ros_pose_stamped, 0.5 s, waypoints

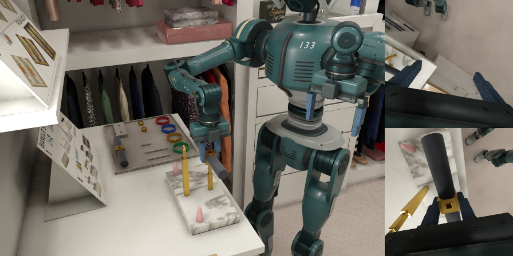R 439 -37 154, 0 0 -100, -93 37 0, 36. L 308 267 335, 0 0 -100, 0 100 0, 110. Base. Camera 1034 617 710, -56 -69 -46, -77 64 -4
right_pose: {position: {x: 0.4393, y: -0.0375, z: 0.1539}, orientation: {x: 0.563, y: -0.826, z: -0.001, w: 0.002}}
right_gripper: {position: 0.0358}
left_pose: {position: {x: 0.3082, y: 0.2666, z: 0.3354}, orientation: {x: -0.001, y: 1.000, z: 0.000, w: 0.000}}
left_gripper: {position: 0.1100}
base: {forward: 0.0000, left: 0.0000, turn_left: 0.000}

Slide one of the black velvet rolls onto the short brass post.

right_pose: {position: {x: 0.4393, y: -0.0375, z: 0.1419}, orientation: {x: 0.563, y: -0.826, z: -0.001, w: 0.002}}
right_gripper: {position: 0.0002}
left_pose: {position: {x: 0.3081, y: 0.2667, z: 0.3354}, orientation: {x: -0.001, y: 1.000, z: 0.000, w: 0.000}}
